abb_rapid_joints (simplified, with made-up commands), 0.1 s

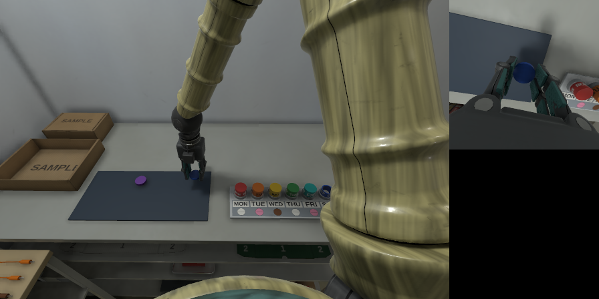R joints 145 5 14 122 -28 -26 64, 612 -138 87, 1 0 -100, -51 -86 0, 38. Torso joints 633. Base. Head -24 42. Camera 126 -35 638, 67 -31 -67, -41 -91 0
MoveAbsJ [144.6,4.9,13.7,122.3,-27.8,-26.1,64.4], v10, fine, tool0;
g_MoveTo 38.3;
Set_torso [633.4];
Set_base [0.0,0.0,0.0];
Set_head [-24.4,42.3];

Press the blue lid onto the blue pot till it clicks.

MoveAbsJ [147.7,8.0,9.9,126.4,-29.3,-25.3,61.8], v300, fine, tool0;
g_MoveTo 0.1;
Set_base [0.1,0.0,0.0];
Set_head [-24.2,42.3];
